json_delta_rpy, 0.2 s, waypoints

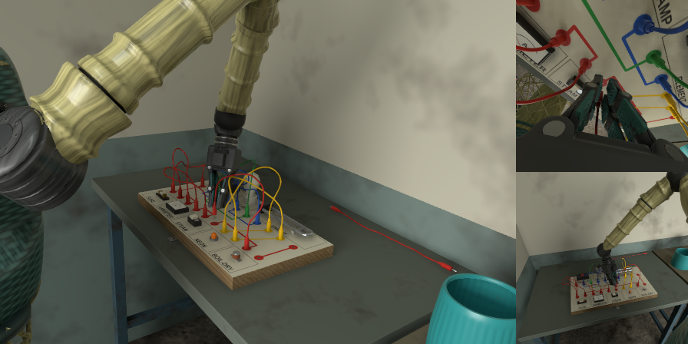R 601 -229 88, -32 -6 -94, 19 -98 0, 11. Base. Camera -362 -818 566, 85 42 -33, 46 -89 5

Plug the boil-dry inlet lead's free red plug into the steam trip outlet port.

{"arm": {"position": {"x": 0.2, "y": -0.5, "z": -2.2}, "grip": 0.00}, "base": {"forward": -0.1, "left": 0.0, "turn_left": 0.0}}
